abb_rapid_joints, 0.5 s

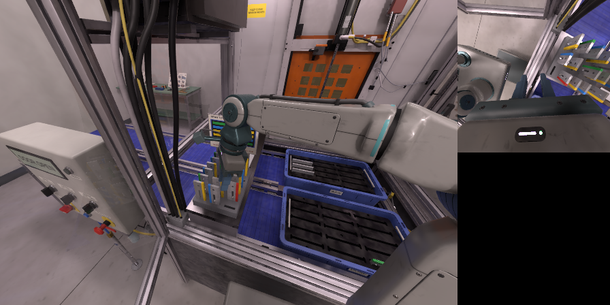R joints 50 20 110 104 -9 77 124, 314 279 1274, -9 18 -98, 89 46 0, 27. Torso joints 587. Base. Head 16 35. Camera 8 174 1615, 78 23 -58, 28 -96 0
MoveAbsJ [50.1,20.3,109.7,104.2,-9.5,76.5,124.2], vmax, fine, tool0;
g_MoveTo 27.1;
Set_torso [587.2];
Set_base [0.0,0.0,0.0];
Set_head [16.1,35.5];

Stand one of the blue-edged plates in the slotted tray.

MoveAbsJ [23.2,18.8,79.5,101.3,-10.9,67.2,135.7], vmax, fine, tool0;
Set_base [-0.1,0.0,0.0];
Set_head [16.0,35.5];
